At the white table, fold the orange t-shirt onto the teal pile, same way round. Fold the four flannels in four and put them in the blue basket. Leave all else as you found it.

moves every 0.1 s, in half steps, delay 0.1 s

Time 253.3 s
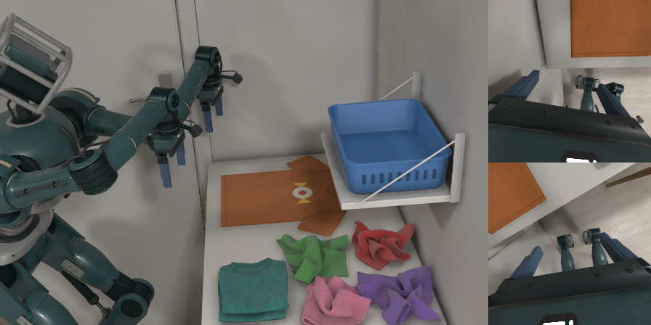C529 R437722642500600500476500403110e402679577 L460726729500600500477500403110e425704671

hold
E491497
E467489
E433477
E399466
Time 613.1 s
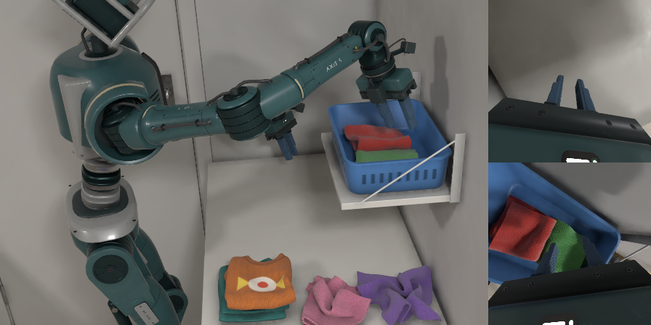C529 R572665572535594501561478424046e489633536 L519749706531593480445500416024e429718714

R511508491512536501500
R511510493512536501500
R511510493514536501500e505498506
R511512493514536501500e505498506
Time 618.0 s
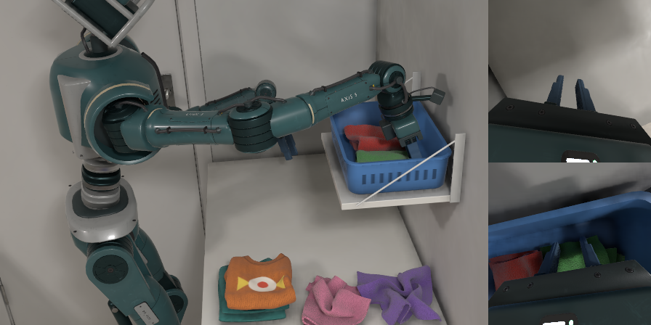C529 R579686570533594501503500400039e493641539 L519749706531593480445500416024e429718714

R500508496
R500508496498500502497
hold
R500510498498500500497
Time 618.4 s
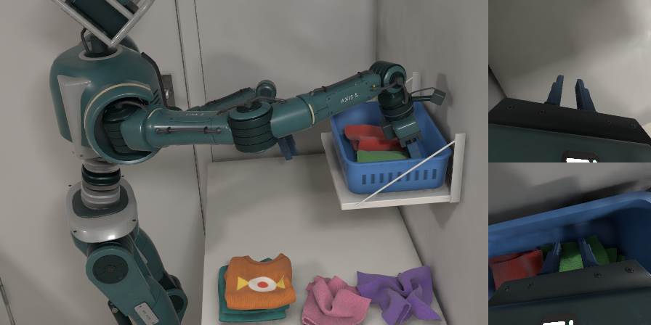C529 R579686570533595502503501400033e493641539 L519749706531593480445500416024e429718714

hold
R500508496500500502497
hold
R502510496498502502497
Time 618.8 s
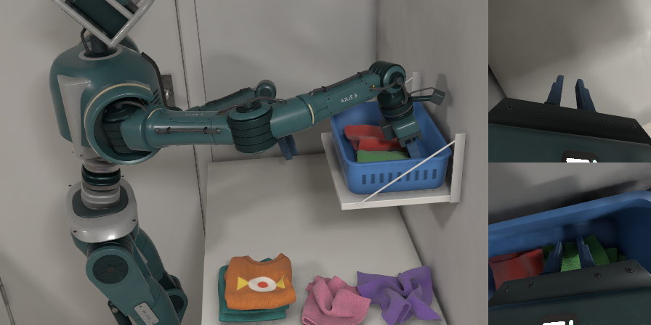C529 R579686570532595502504501400028e493641539 L519749706531593480445500416024e429718714

hold
R500510496498500500497
hold
R500510496500500500497
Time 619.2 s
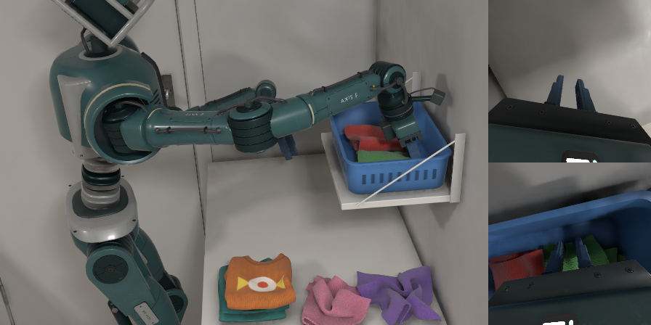C529 R579686570533594502503501400023e493642539 L519749706531593480445500416024e429718714

hold
R500510496498502502497
hold
R502510496498500502497
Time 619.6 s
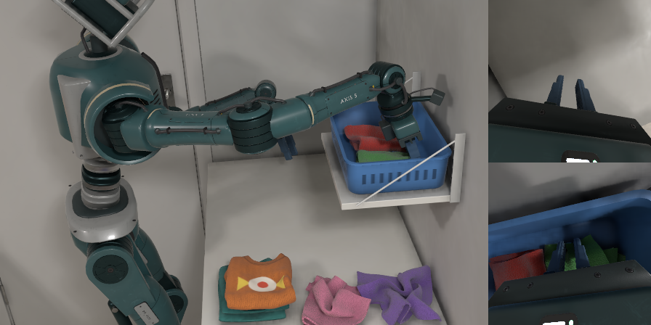C529 R579686570533594501503501400018e493642539 L519749706531593480445500416024e429718714

hold
R501510494500500502497
hold
R500510496498502500497
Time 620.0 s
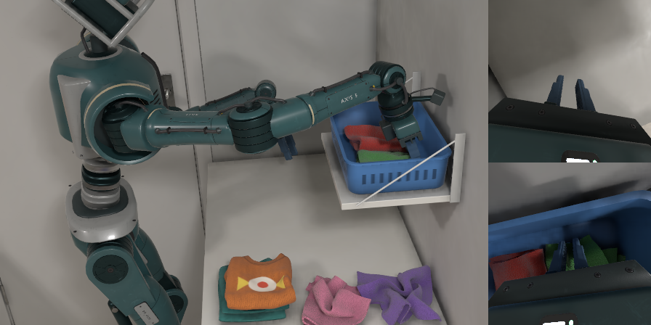C529 R579686570533595502503501400014e493642539 L519749706531593480445500416024e429718714

hold
hold
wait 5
R500500496500500502494
R500490496500500502494
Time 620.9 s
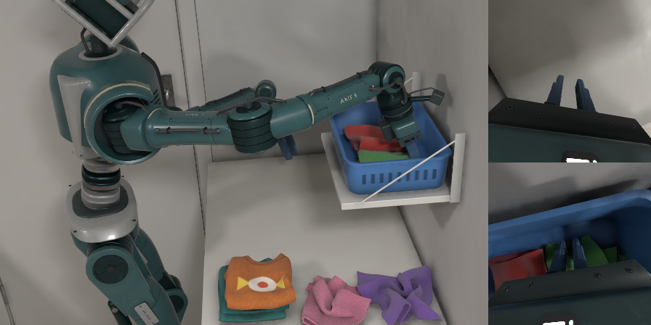C529 R579686570533594501503500400011e493641539 L519749706531593480445500416024e429718714

R500474498498500502494
R496460500498500502495
R494452499498500498495
R492454497500500496500
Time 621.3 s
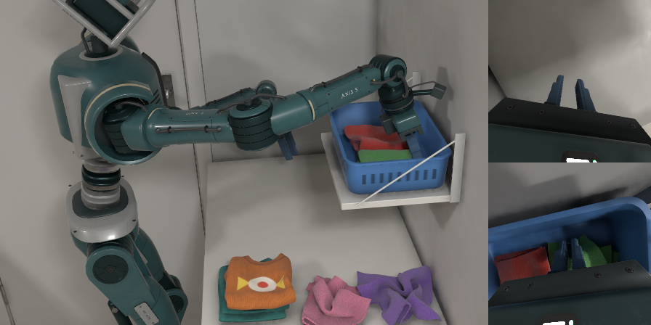C529 R579680570532595501503500400009e493639539 L519749706531593480445500416024e429718714

R488456495501500494500
R486458495
R485458493500500496500
R483460492500500496500
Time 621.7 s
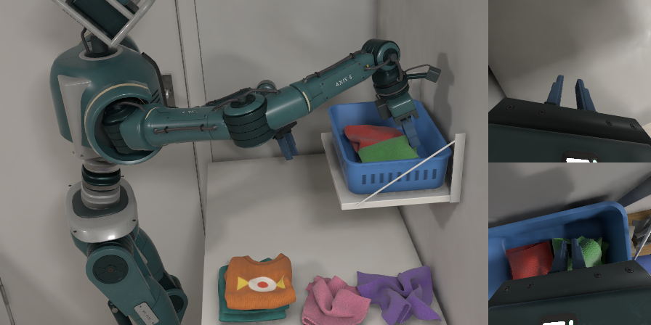C529 R576670568536593501503500400009e490636536 L519749706531593480445500416024e429718714

R479460492501500494500
R477462490501500494500e482484478
R481470492
R486480495500500498500
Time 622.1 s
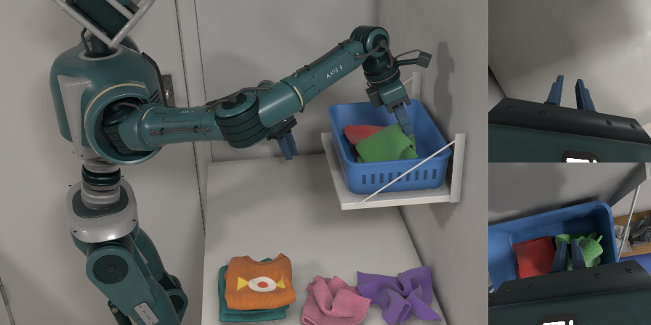C529 R572663567539592501503500400009e487633532 L519749706531593480445500416024e429718714

R492490497
hold
hold
hold
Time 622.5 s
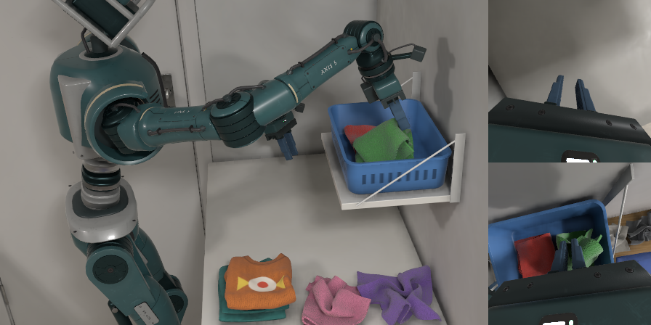C529 R570661566540592501503500400009e486633531 L519749706531593480445500416024e429718714

hold
hold
hold
hold
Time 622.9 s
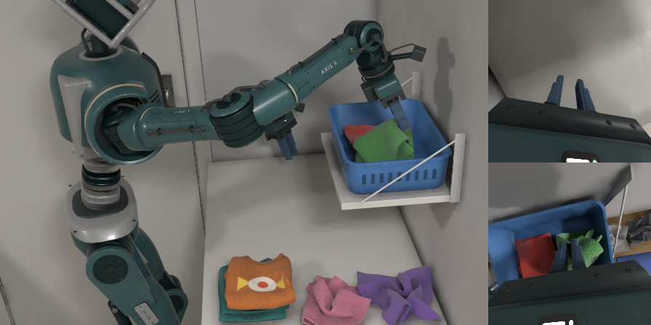C529 R571661566540592501503500400009e486633531 L519749706531593480445500416024e429718714

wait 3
R500482500498500498500
R498460502
R494434503500500496500
R490420505501500494500
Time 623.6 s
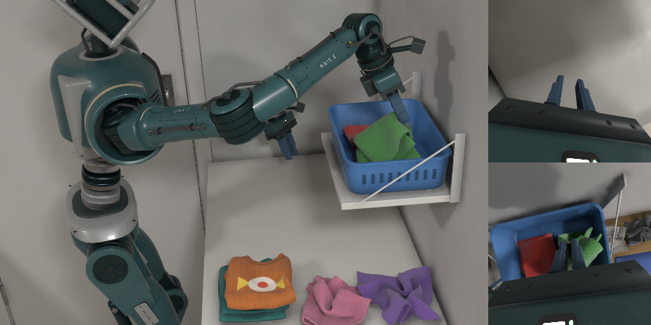C529 R570654566541591501503500400009e486631533 L519749706531593480445500416024e429718714

R483412507501498494500
R479412508499498494500e489460511
R475414510499496494500
R469416511501496494500
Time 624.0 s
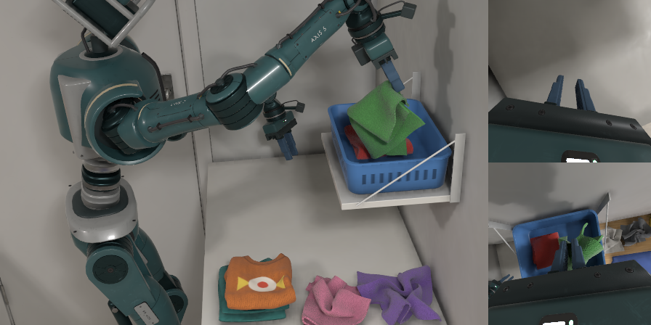C529 R565633568546589501505499400009e484623535 L519749706531593480445500416024e429718714

R459422512501494494500
R448432516501494492500
R436454523501492492500
R423476529501490494500
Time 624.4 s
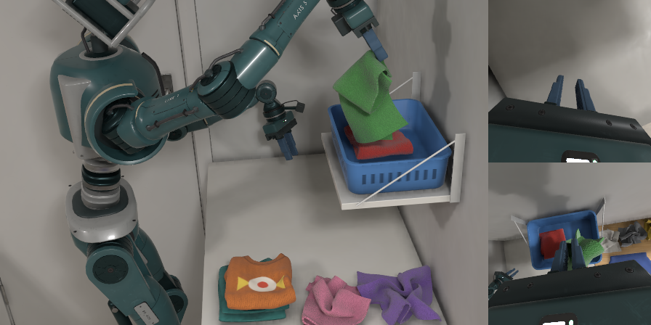C529 R556621572550586504509500400009e481619533 L519749706531593480445500416024e429718714

R419492535500488498500e475502470
R420498539500488498500e476500474
R420498543500490498500
R422498543500492500500
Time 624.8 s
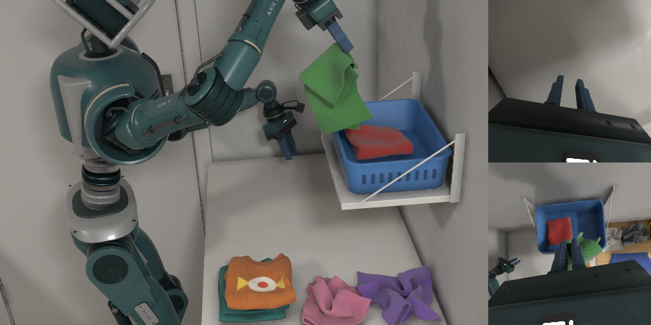C529 R537620580553585508517499401009e476620527 L519749706531593480445500416024e429718714

R437500535500494500500
R454502526500494500500
R477502514
hold
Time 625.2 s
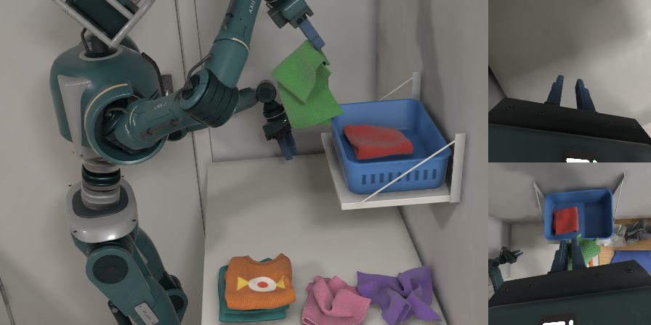C529 R529620585552585510520499402009e475619526 L519749706531593480445500416024e429718714

R500500502
hold
hold
hold
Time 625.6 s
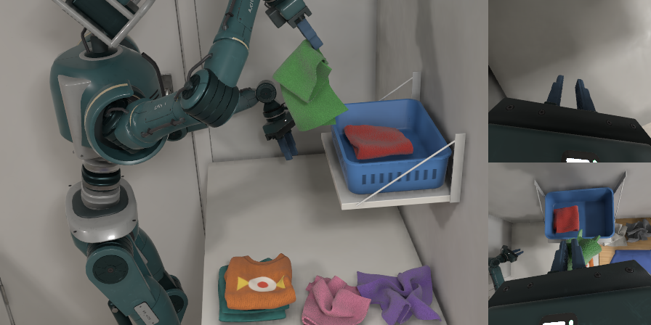C529 R529620585552585510520499402009e475619526 L519749706531593480445500416024e429718714

hold
hold
hold
R487510509500498500500
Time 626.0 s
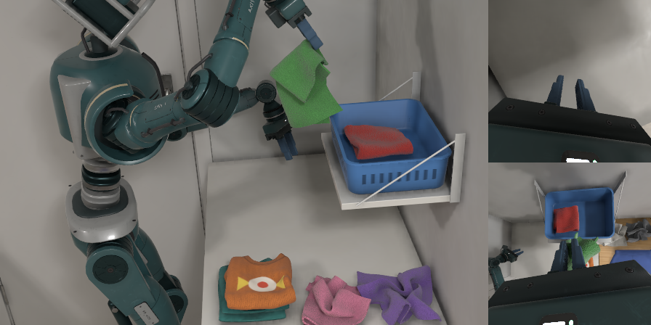C529 R529620585552585510520499402009e475619526 L519749706531593480445500416024e429718714

R470522521502496500500
R453538534502492502500
R444550543500490502500
R444558549500488502500e497508492
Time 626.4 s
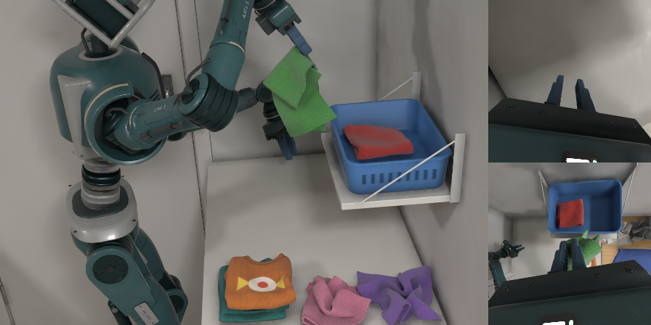C529 R519629593551585513526499403009e474622524 L519749706531593480445500416024e429718714

R449562552500488502500
R461568555502490504500
R471574558500492504500
R481576557500492504500
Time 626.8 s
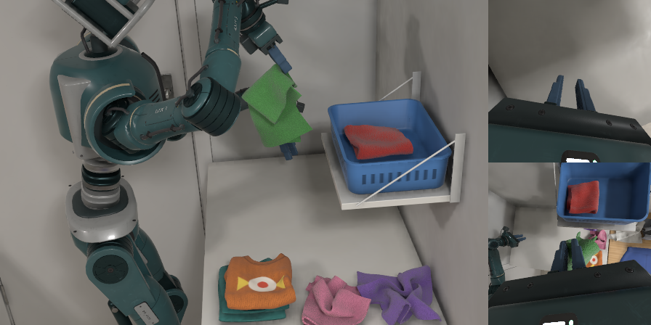C529 R511641603549586516531500405009e476623525 L519749706531593480445500416024e429718714

R485576557500494504500
R487576553500496504500e526502528
R489580555500496504500e527500532
R491578555500496504500
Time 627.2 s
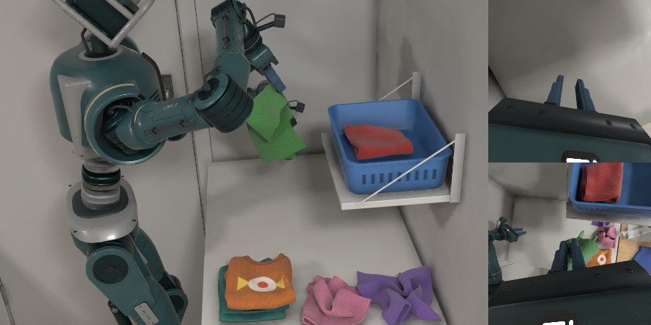C529 R509657614546587517535500406009e482624531 L519749706531593480445500416024e429718714

R493576554500496504500
R499576554500498502500
R503576556500502500500
R511576557500504498500
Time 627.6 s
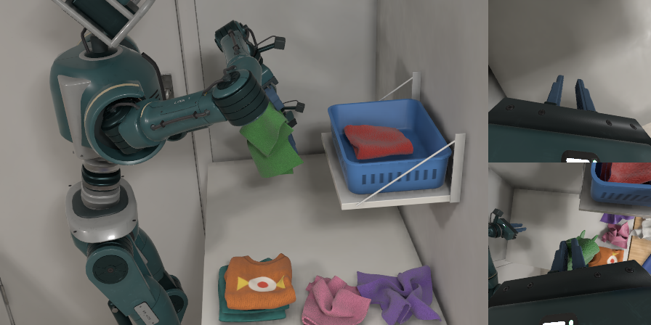C529 R508674626544588517535500406009e490626542 L519749706531593480445501416024e429718714

R517574558500504498500
R523572556502504498500e533520563
R529570557502506498500
R533568555502506496500
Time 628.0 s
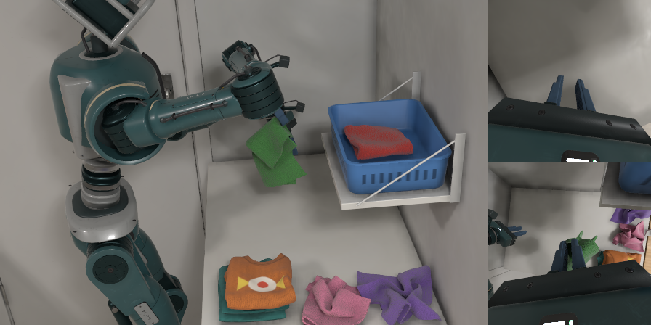C529 R513691639546587515531500405009e497631555 L519749706531593480445501416024e429717714

R536566553502506496500
R532552543
R525536530500502498500
R515518515
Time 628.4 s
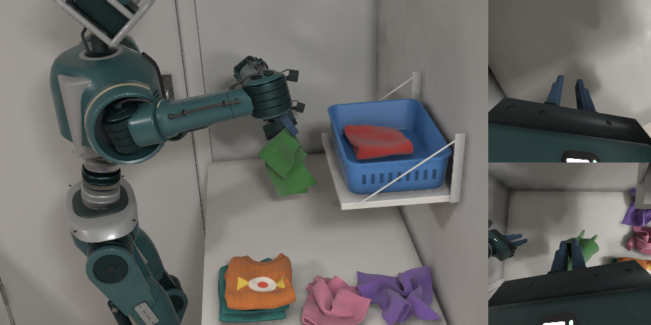C529 R519701647548587515529500404009e501637566 L519749706531593480445500416024e429717714

hold
hold
hold
hold
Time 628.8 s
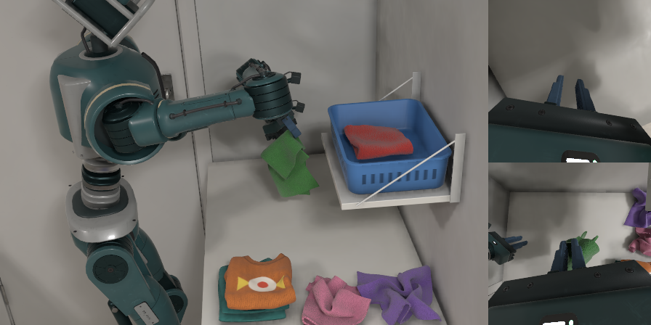C529 R519701647548586515529500404009e501638566 L519749706531593480445500416024e429717714

hold
hold
hold
hold
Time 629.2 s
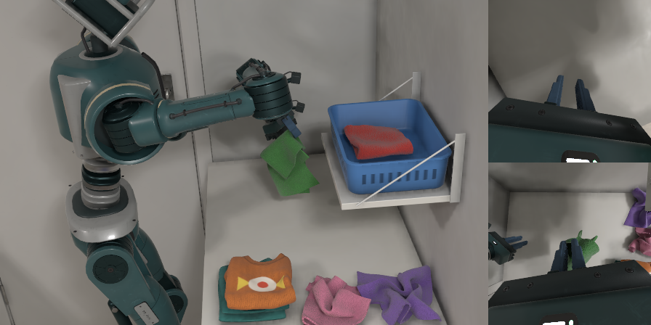C529 R519701647548586515529500404009e501638566 L519749706531593480445500416024e429717714

hold
hold
hold
hold
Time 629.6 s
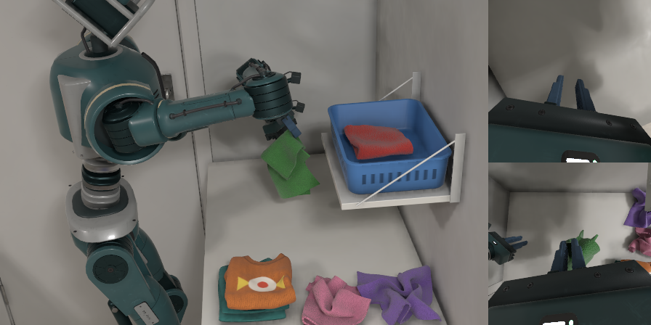C529 R519701647548586515529500404009e501638566 L519749706531593480445500416024e429717714

hold
hold
hold
hold
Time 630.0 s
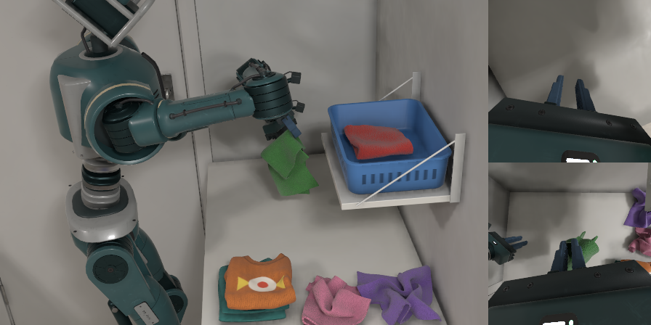C529 R519701647548586515529500404009e501638566 L519749706531593480445500416024e429717714

hold
hold
hold
hold
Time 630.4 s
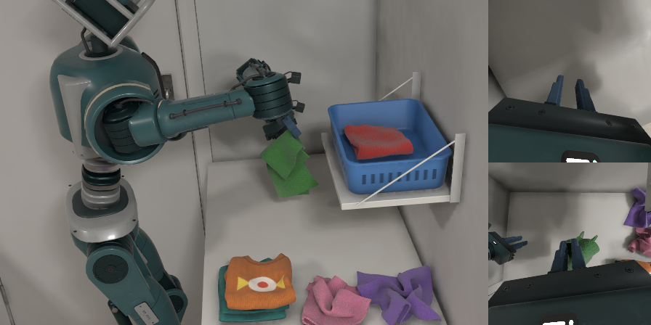C529 R519701647548586515529500404009e501638566 L519749706531593480445500416024e429717714

hold
hold
hold
hold
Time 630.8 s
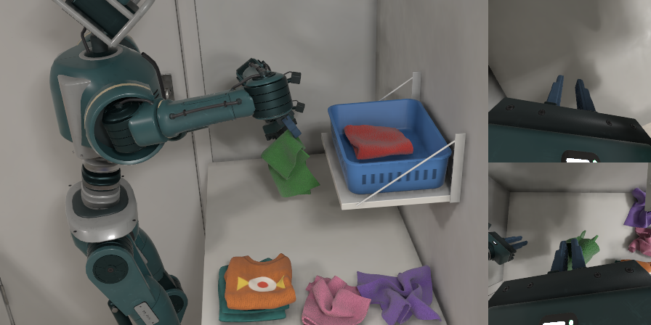C529 R519701647548586515529500404009e501638566 L519749706531593480445500416024e429717714

hold
hold
hold
hold
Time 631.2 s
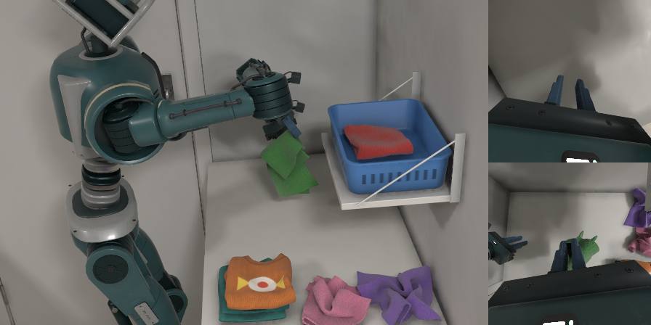C529 R519701647548586515529500404009e501638566 L519749706531593480445500416024e429717714

hold
hold
hold
hold
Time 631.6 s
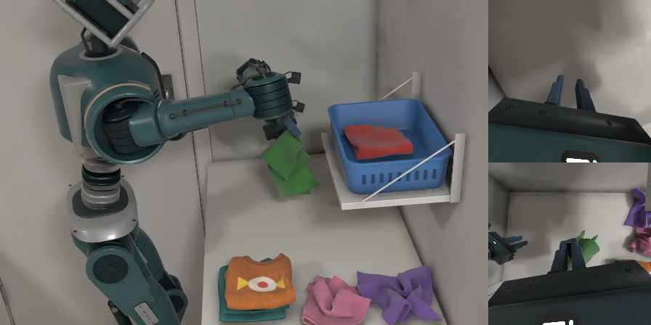C529 R519701647548586515529500404009e501638566 L519749706531593480445500416024e429717714

hold
hold
hold
hold
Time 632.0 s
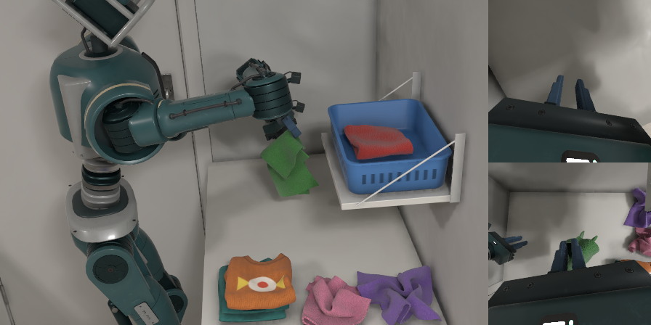C529 R519701647548586515529500404009e501638566 L519749706531593480445500416024e429717714

hold
hold
hold
hold
